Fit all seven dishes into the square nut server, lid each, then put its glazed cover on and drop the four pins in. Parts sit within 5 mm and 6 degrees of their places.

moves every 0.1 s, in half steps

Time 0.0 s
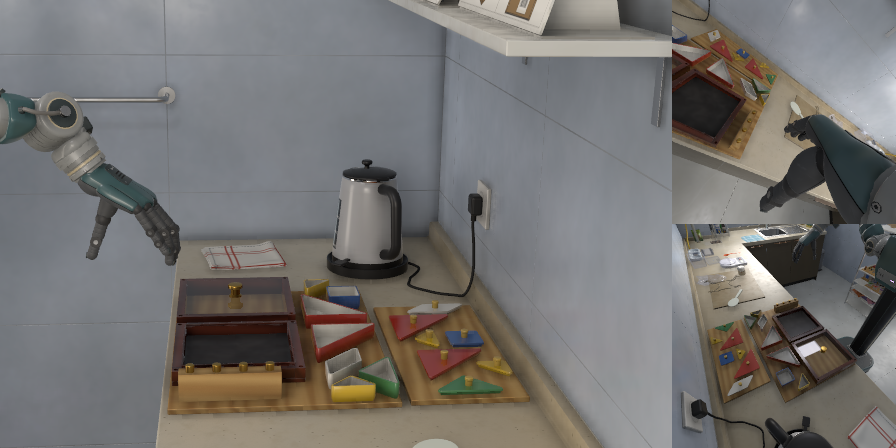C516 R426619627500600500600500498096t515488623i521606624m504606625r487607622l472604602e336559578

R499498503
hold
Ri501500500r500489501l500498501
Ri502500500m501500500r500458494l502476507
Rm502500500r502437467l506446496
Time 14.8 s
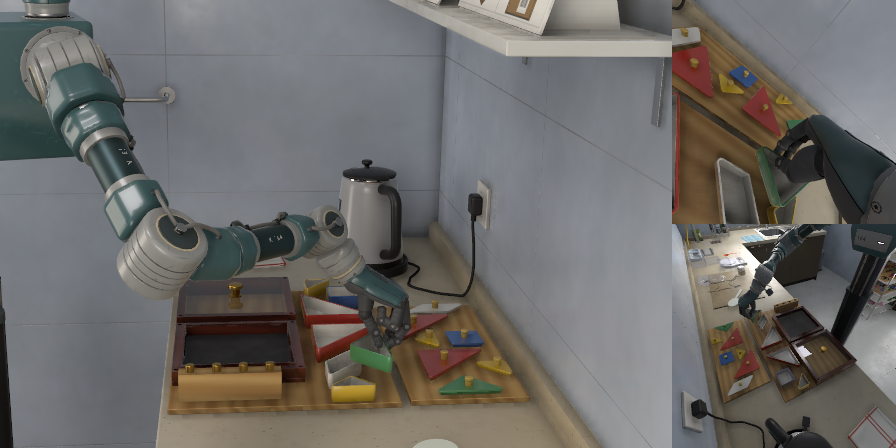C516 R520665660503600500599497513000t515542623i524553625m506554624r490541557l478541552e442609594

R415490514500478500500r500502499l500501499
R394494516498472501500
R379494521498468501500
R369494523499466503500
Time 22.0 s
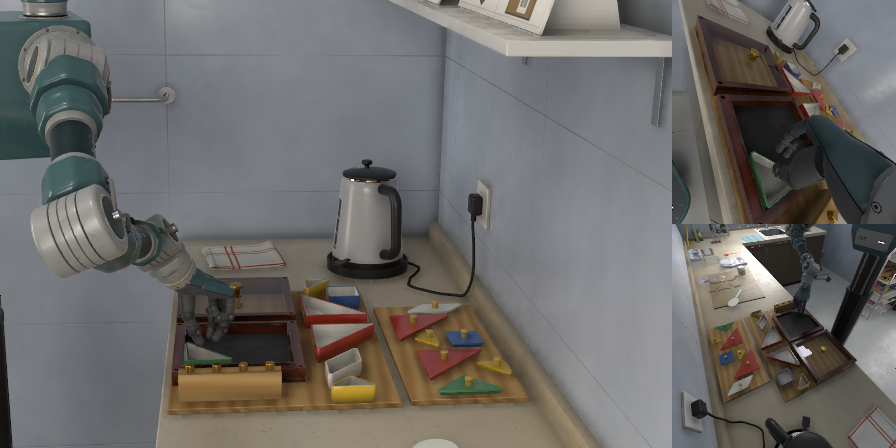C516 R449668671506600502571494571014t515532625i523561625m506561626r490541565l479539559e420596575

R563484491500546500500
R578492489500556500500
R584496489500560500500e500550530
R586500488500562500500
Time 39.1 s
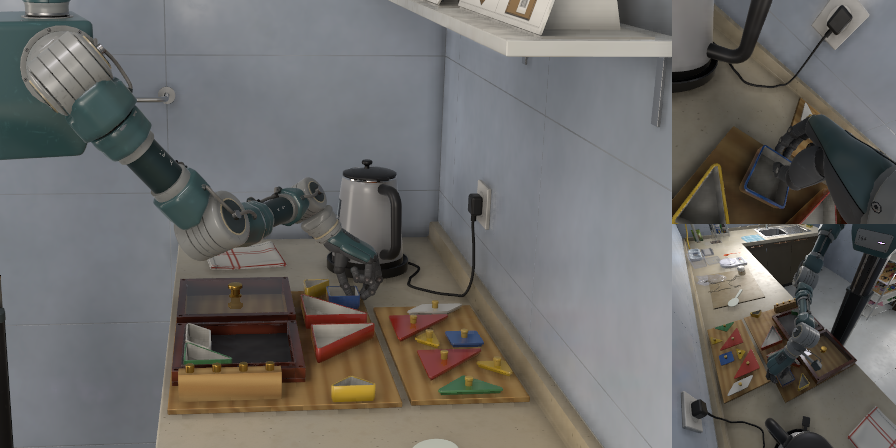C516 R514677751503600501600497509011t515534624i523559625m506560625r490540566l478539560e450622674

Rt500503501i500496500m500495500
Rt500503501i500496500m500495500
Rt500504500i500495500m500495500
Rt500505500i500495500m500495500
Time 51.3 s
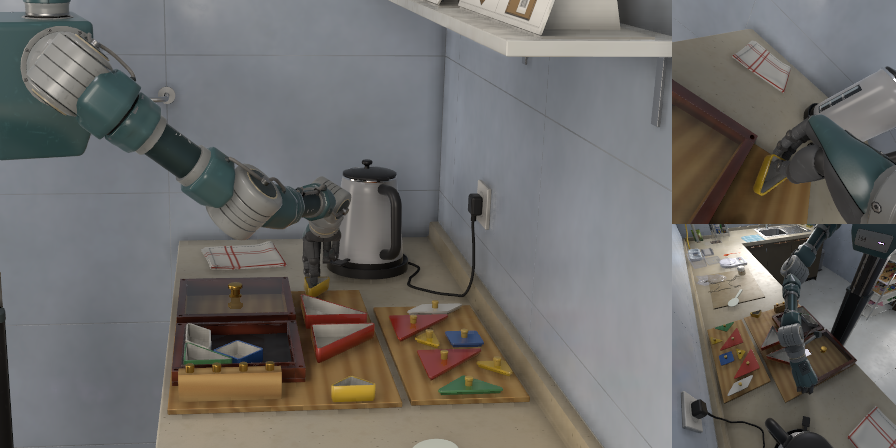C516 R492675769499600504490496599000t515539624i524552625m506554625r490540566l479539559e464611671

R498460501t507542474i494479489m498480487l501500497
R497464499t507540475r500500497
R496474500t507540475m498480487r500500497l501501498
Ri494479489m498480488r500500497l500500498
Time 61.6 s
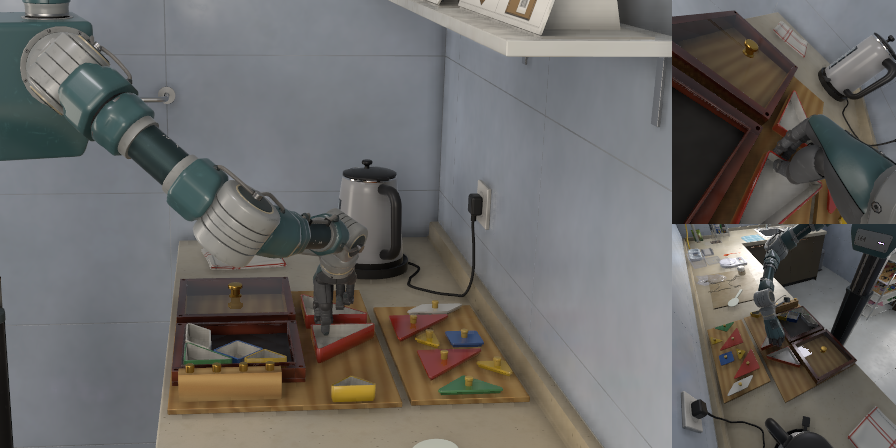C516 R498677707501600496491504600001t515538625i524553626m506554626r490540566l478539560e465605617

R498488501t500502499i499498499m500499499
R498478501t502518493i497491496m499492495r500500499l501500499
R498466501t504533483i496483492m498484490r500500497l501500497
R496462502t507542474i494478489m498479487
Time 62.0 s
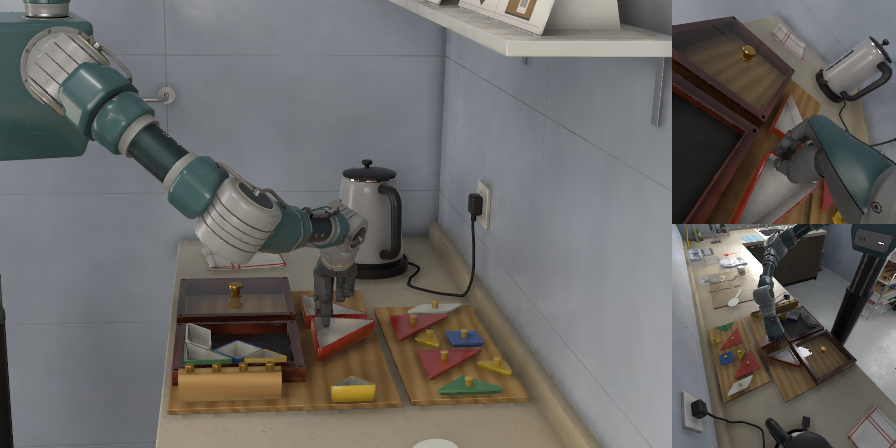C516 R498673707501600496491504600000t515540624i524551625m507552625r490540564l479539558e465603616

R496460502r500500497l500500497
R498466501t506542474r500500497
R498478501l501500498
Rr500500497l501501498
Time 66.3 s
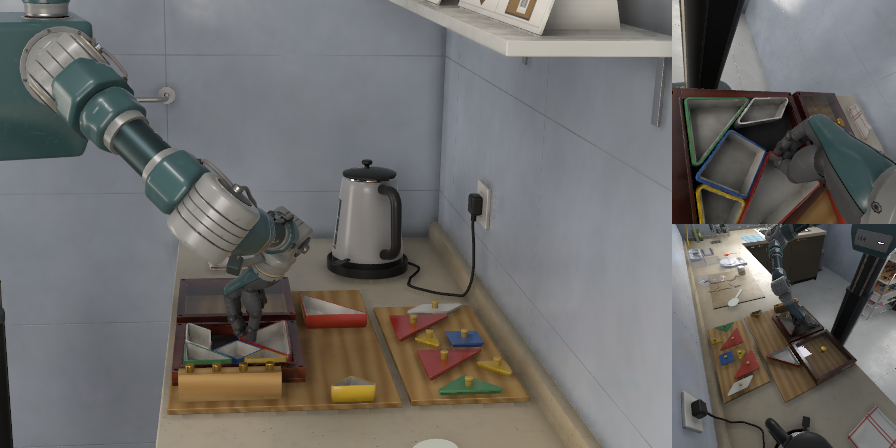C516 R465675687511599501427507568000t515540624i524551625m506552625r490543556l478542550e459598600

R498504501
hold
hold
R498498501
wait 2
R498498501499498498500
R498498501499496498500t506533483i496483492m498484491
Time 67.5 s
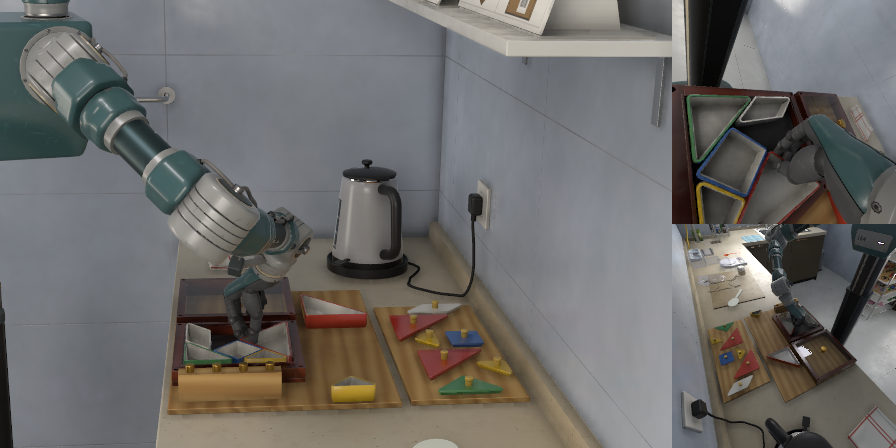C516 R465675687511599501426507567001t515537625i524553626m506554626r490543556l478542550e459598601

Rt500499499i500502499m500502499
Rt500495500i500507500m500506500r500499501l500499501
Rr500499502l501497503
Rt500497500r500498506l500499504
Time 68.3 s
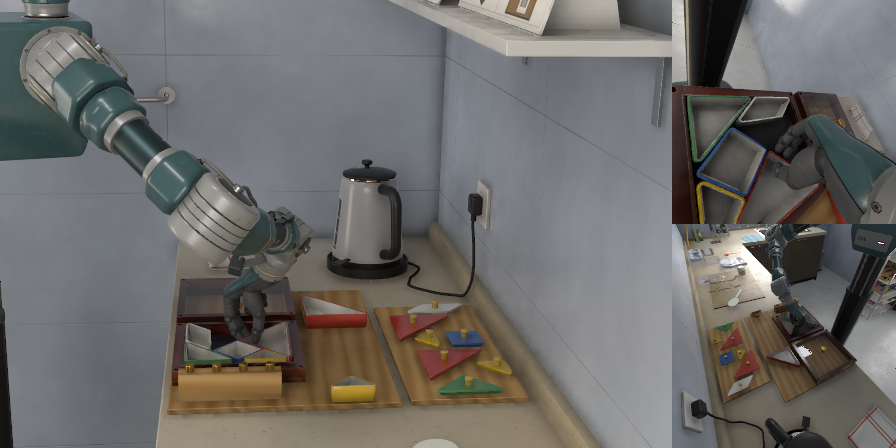C516 R465674687511599501426507567013t515533624i523561625m506561625r490540564l479539558e459598600

R514458486501500502500r500500502
R530462468l500500501
R554474443500498504500
R573486426500498506500
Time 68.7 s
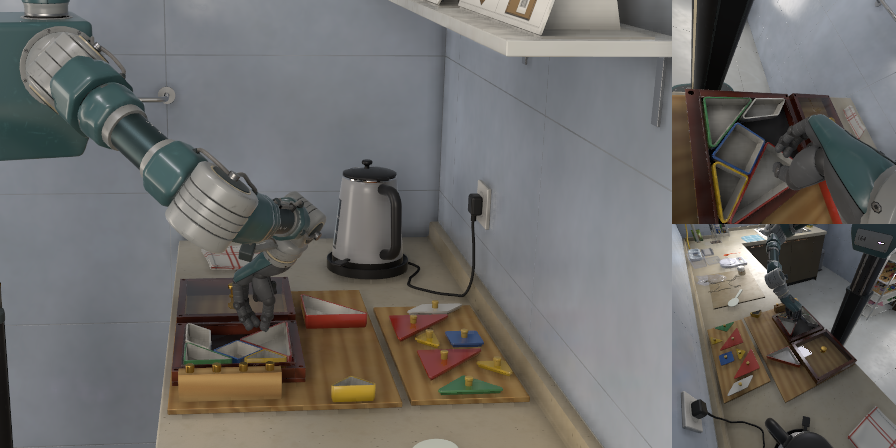C516 R471667681510600502425506566014t515533624i523561625m506562625r490540566l479539559e458592596

R584496415499498509500
R586498414499498509500
R584502415499498509500e507488501
R584506415500498506500e512492508
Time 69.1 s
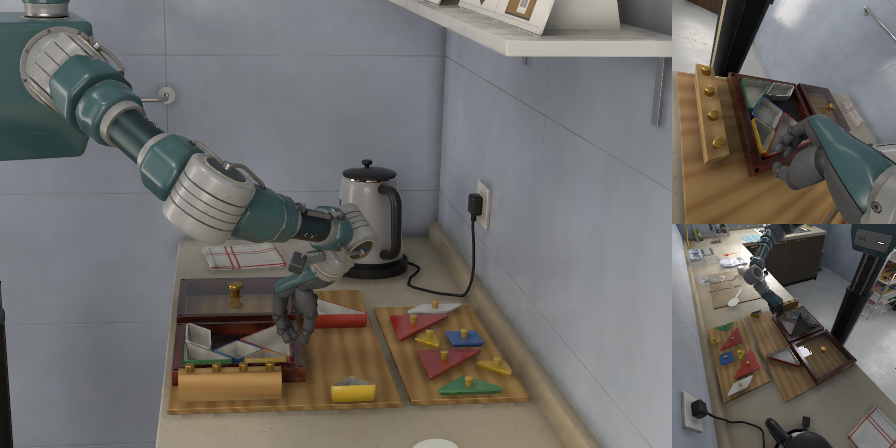C516 R488667663503600502424501565014t515533624i523561625m506562625r490540566l479539559e458589593

R580510421500498506500e516500517
R568514430500498506500
R552512448498498505500
R535512464
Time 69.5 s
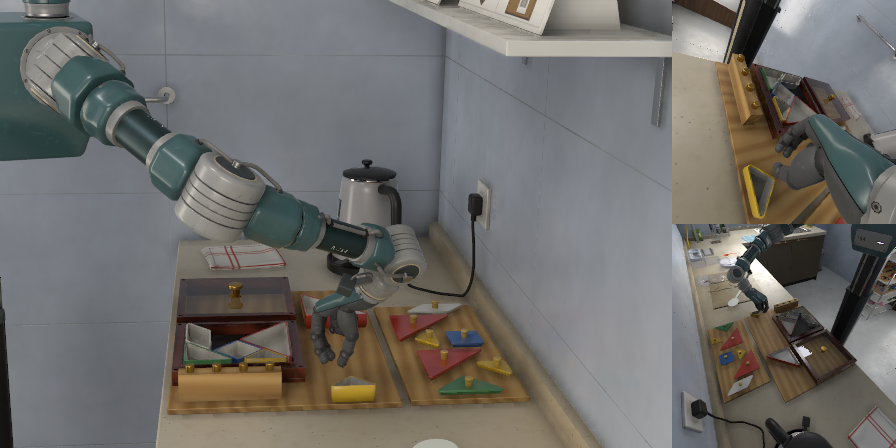C516 R503669649498600503423497564014t515533624i523561625m506562625r490540566l479539559e462590598

R518512481498498501500
R505512491
R499508498
hold
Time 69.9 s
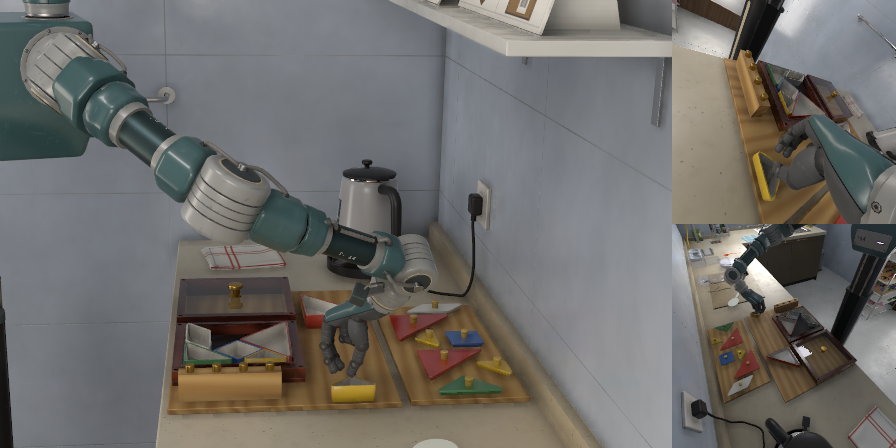C516 R506672646497600503423496564014t515533624i523561625m506562625r490540566l479539559e463591600

hold
hold
hold
R498512501
R498524501
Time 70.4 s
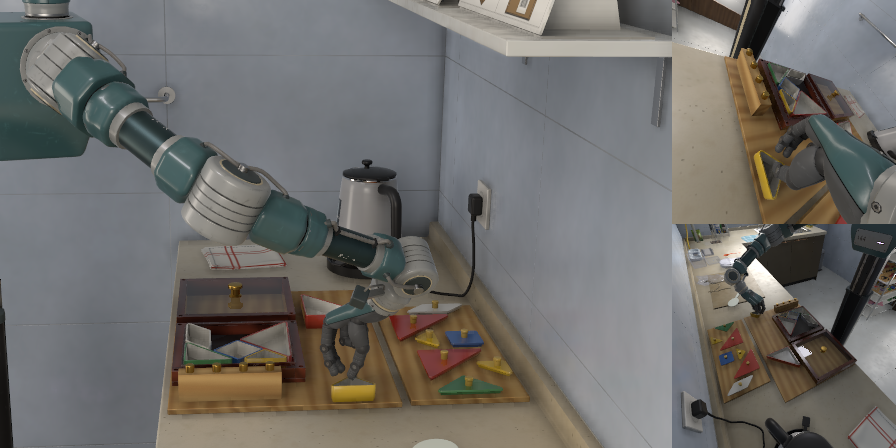C516 R506673646498600502423497564014t515533624i523561625m506562625r490540566l479539559e463592600

R496530502
R497524503499502498500
R496514502
hold
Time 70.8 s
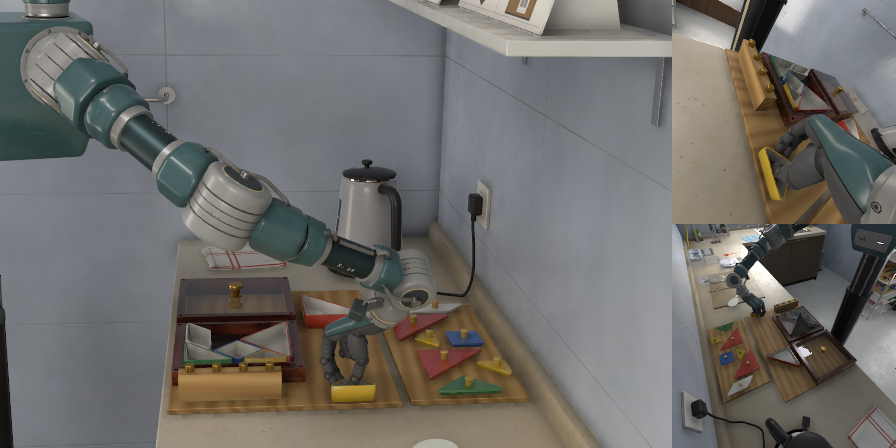C516 R506678646498600502423497564014t515533624i523561625m506562625r490540566l479539559e463594602

hold
Rt500501501i500497500m500497500
Rt500503501i500495500m500495500
Rt500504500i500495500m500495500
Rt500506500i500494500m500495500
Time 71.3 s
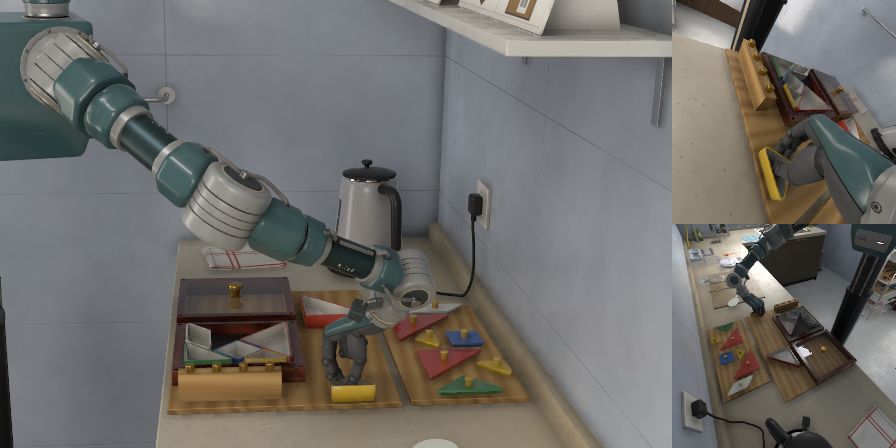C516 R506678646498600502423497564006t515536625i524556626m506557625r490540566l479539559e463594602

Rt500505500i500494500m500495500
Rt500505500i500495500m500495500
Rt501508497i499495498m500497498
R498488501t503525489i497488494m499490493r500500498l500501498
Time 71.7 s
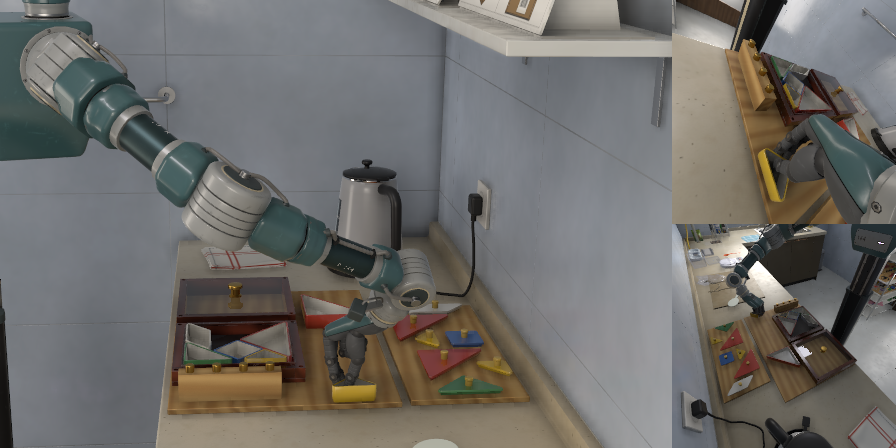C516 R506678646498600502423497564000t515539625i524552626m506554625r490540566l479539559e463594602

R498478501t505538478i495481490m499483489r500500497l501500497
R498466501t506541474i494479489m499480488r500500497l501500497
R496462502i494478488r500500497l501501498
R496462502m499480488r500500497l501500498
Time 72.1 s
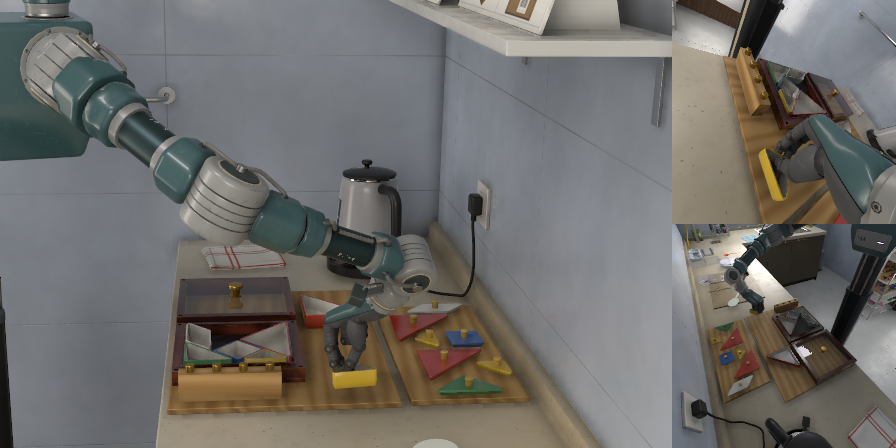C516 R506671646498600502423497564000t515542624i524552625m505553625r490540562l479540556e462592600

R496466502r500500497l500500498
R498478501r500500497l500500498
hold
Rr500501497l500501498
hold
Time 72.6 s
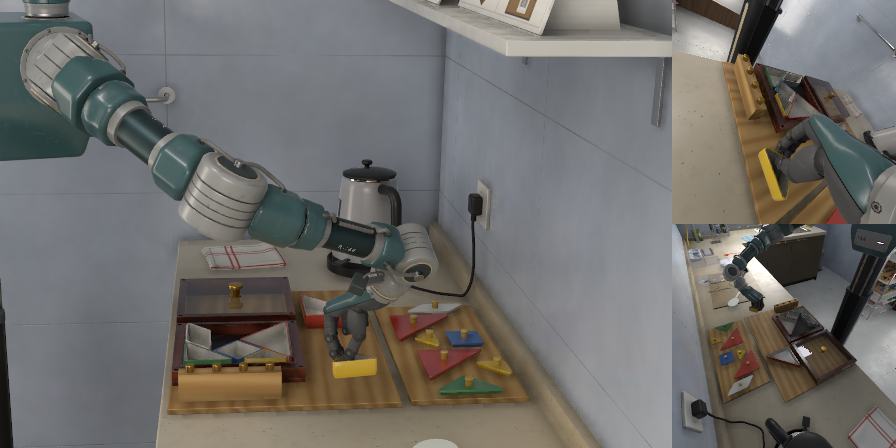C516 R506668646498600502423497564000t515542623i524552625m507553625r490540559l479540553e462590598

R494498502500502500500
R483492511500512500500r499501499l500501499e495490487
R471484523500524500500
R454482535501540502500
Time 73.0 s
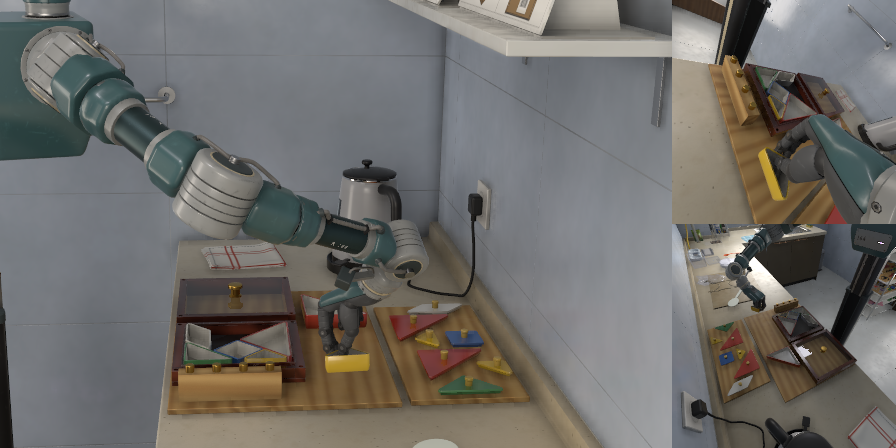C516 R502666649498600502431497573000t515542623i524552625m507553625r490542557l478542551e460588595

R441486544503552501500r500501499
R432488550503560501500
R431490553503562501500
R431494553503562501500
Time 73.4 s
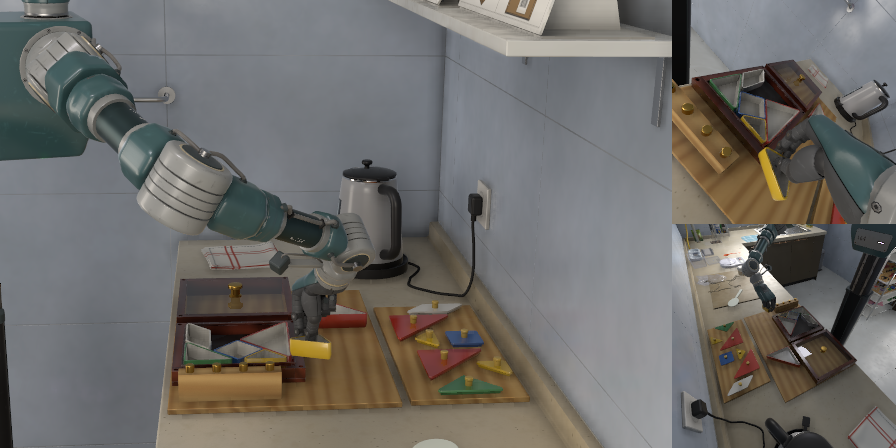C516 R489664659498600504466496594000t515542623i524552625m507553625r490542556l478542551e451583584

R433496552503560501500
R436498549502558499500
R441498546502554499500
R446500542504548498500
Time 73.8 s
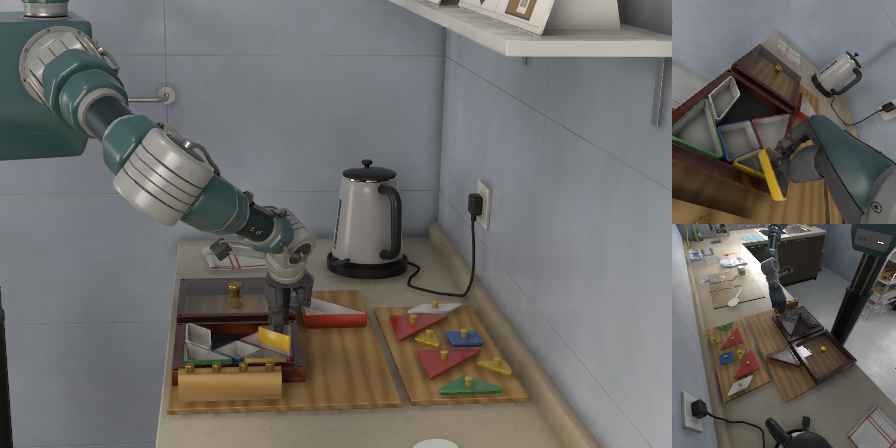C516 R478664668500600505505495600000t515542623i524552625m507553625r490542556l478542551e446579579

R451500538504540498500
R454500535503536501500
R456498536503536501500
R453502537502540499500e466548497
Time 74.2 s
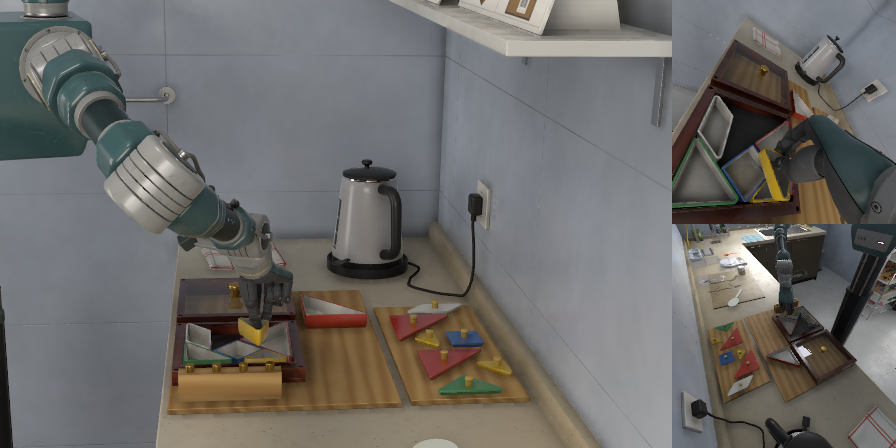C516 R469664675501600507530493595000t515542623i524552625m507553625r490542556l478542551e443581578

R449502539502544499500
R450502541502546499500t507539476i494477488m498479487
R453502539501546497500e444584517
R460506534501540497500
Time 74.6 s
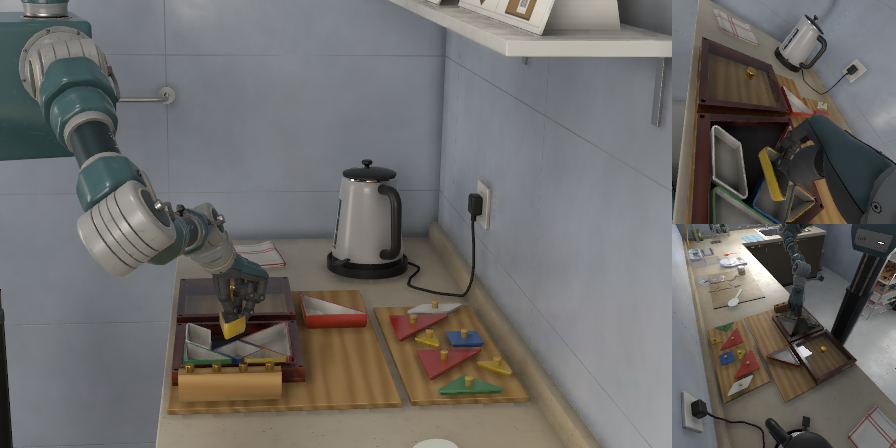C516 R459664683504600507558492581000t515542624i523553626m506553625r490542556l478542551e434596580

R469506524499528498500
R482508514499516498500
R492510508
R497510503500502500500
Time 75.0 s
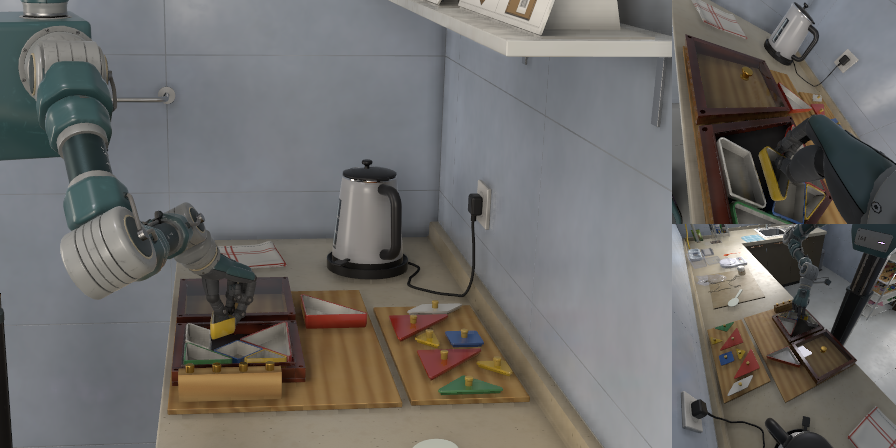C516 R456666685505600507566491574000t515542624i523553626m506553625r490542556l478542551e427605583

hold
R496500502
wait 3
R498500501
R498502501499496498500
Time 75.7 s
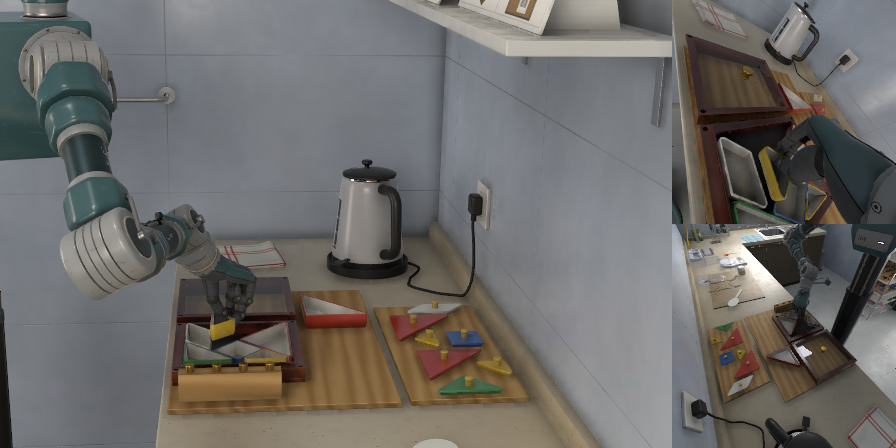C516 R456667685505600507566491574000t515542624i523553626m506553625r490542556l478542551e427606583

R498506501499494498500
R498508501
R498510501
R496512502
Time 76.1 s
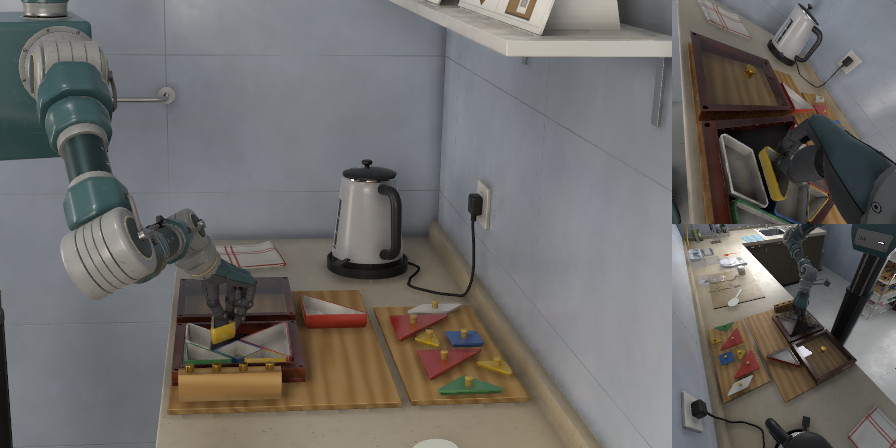C516 R456668685506600507564491576000t515542624i523553626m506553625r490542556l478542551e427605583

R496512502
R496512502
R498512501
R498512501
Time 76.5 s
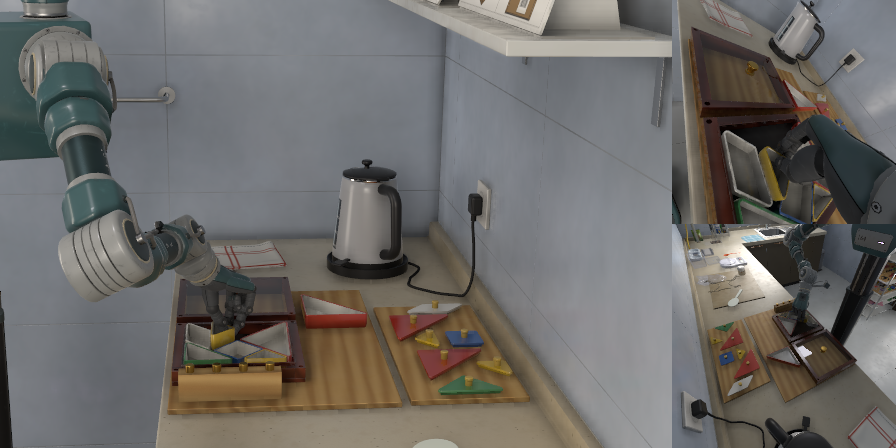C516 R456671685506600507564491576000t515542624i523553626m506553625r490542556l478542551e426606583

R499512503
R499512503
R498510501t506539476i494476487m499480488
R497510499
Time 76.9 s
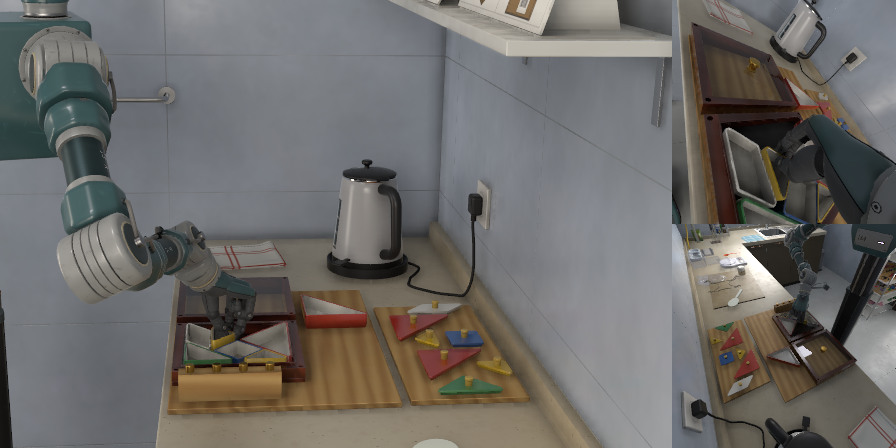C516 R456673685506600507564491576000t515542624i524553626m506553625r490542556l478542551e425607584

R497512499
R497510499
R498508501
hold
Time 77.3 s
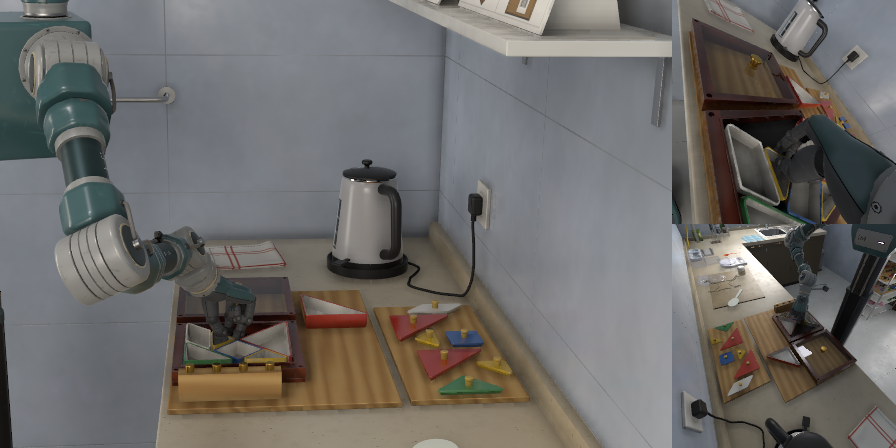C516 R456675685506600507564491576000t515542624i524552626m506553625r490542556l478542551e425608584

hold
R498500501
hold
hold
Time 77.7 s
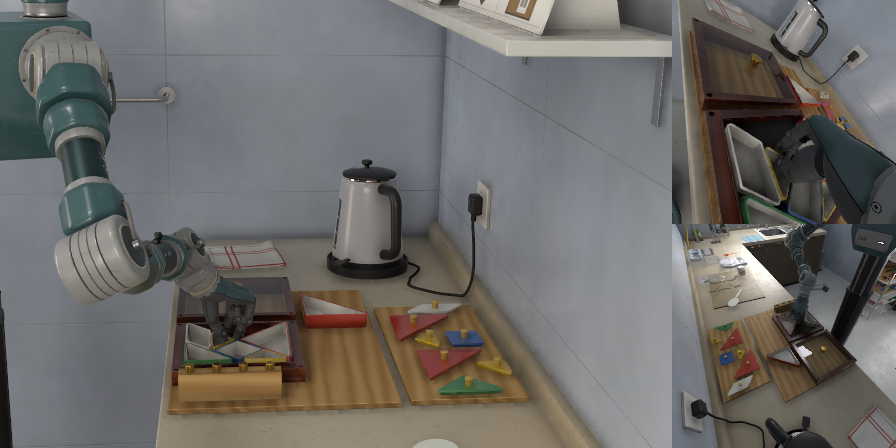C516 R456676685506600507564491576000t515542624i524552626m506553625r490542556l478542551e424608584

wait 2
Rt505535481i494479489m499481489
Rt502517493i497490496m499491496
Rt500499500i501500500m501500500
Ri501501500m501501500
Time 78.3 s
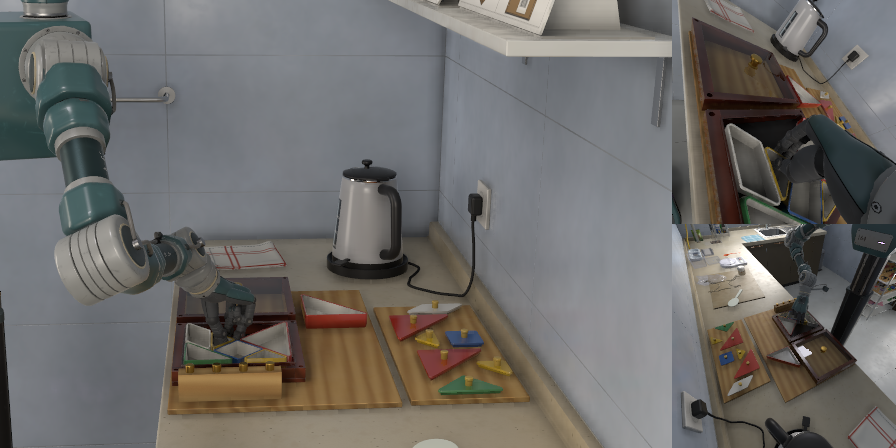C516 R456676685506600507564491576000t515540624i524553626m505553625r490542556l478542551e424608584

Rt500499500i500502500m500502500
Rt500499500i499502500m500502500
Rt500497500i500504500m500504500
Rt500494500i500506500m500505500r500500503l500499501
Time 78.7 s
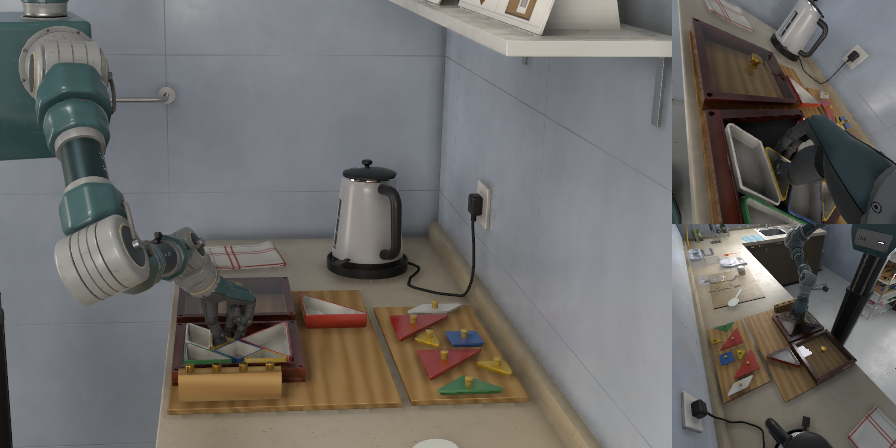C516 R456676685506600507564491576006t515537624i524557626m506558626r490542556l478542551e424608584

Rt500496500r500499504l501498505
Rr500498507l500499504
Ri499500500r500500504l500499503
R499484503t500499500i499501499m500501499r500501503l500500502
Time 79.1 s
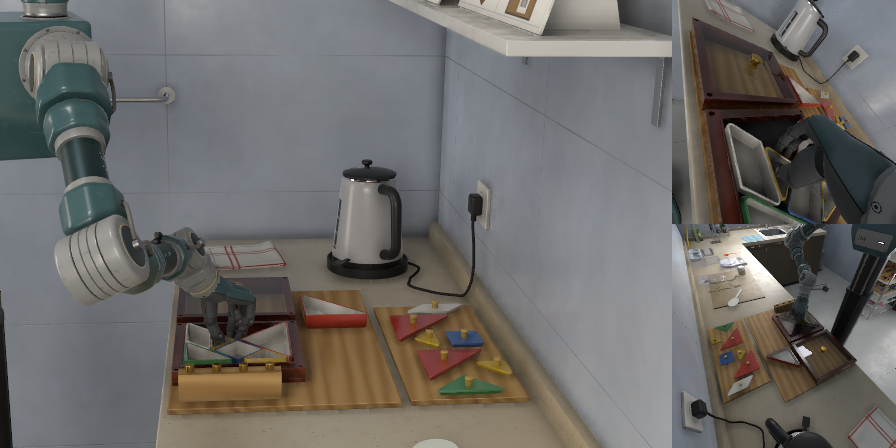C516 R456676685506600507564491576012t515534624i524561626m506560626r490541563l478540556e424608584

R499464503r500500502
R513456516i500501500m500501500r500500502l501500502
R533460538498500501500
R558472567496500502500r500499501l500500502
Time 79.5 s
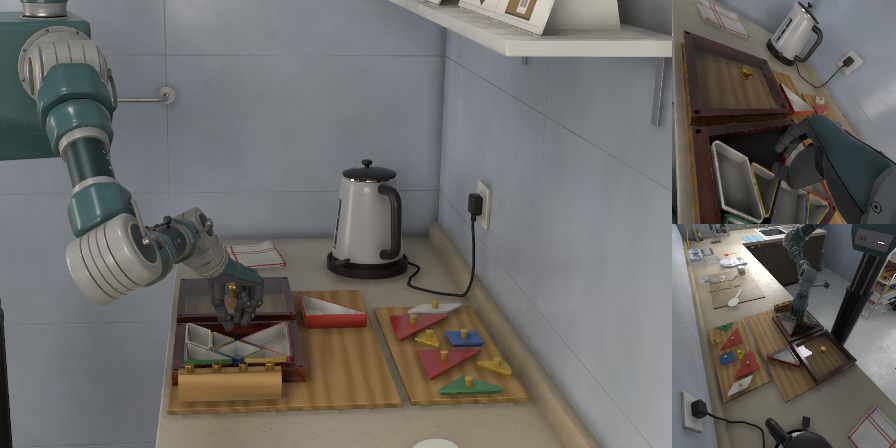C516 R460668689506600506565492576014t515533624i524562625m506562625r490541565l479540558e428608586

R579484586496500502500r500499501
R590494597497500503500
R592496600497498503500e576536603
R591500598497498503500
